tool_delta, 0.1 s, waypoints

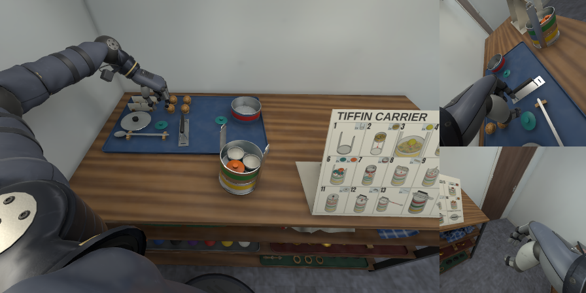R 556 219 -214, 18 94 30, 85 -30 43, 26, tips 15 26 124, 24 67 125, 6 67 125, -10 40 66, -21 39 59. L -217 420 562, 0 100 0, -100 0 -6, 12, tips 15 -28 125, 15 -66 125, 6 -44 74, -10 -40 66, -21 -39 59. Head 30 49. Camera 543, 0 75 66, 100 0 0

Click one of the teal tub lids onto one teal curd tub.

R500500500500500500500t500500500i500499500m500500501r500500500l500500500 L476523546500500497501t500501500i500500501m500500499l500500500 E498500
